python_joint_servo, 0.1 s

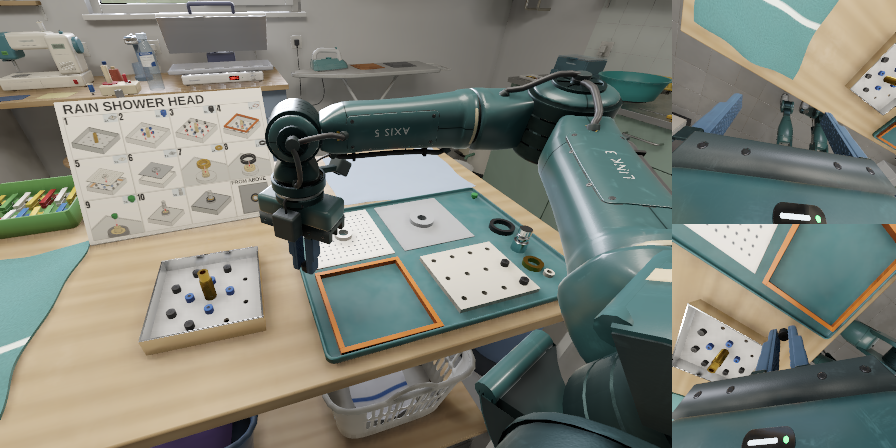R joints 106 51 -102 111 -81 87 -60, 427 -216 107, 1 -1 -100, -88 -48 0, 13. L joints 119 44 -98 87 -70 103 -136, 481 244 253, 0 0 -100, 0 -100 0, 110. Torso joints 379. Base. Head -35 36. Camera 102 -49 442, 67 -46 -59, -57 -82 0
right.servo_j([1.853, 0.897, -1.783, 1.940, -1.414, 1.522, -1.055])
right.gripper.move(0.013)
left.servo_j([2.078, 0.772, -1.713, 1.519, -1.218, 1.803, -2.378])
left.gripper.move(0.110)
torso.move(0.379)
base.move(0.000, 0.000, 0.000)
head.move(-0.602, 0.626)

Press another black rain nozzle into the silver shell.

right.servo_j([1.848, 0.713, -1.790, 1.829, -1.388, 1.486, -0.996])
right.gripper.move(0.000)
left.servo_j([2.079, 0.771, -1.712, 1.516, -1.217, 1.805, -2.379])
torso.move(0.378)
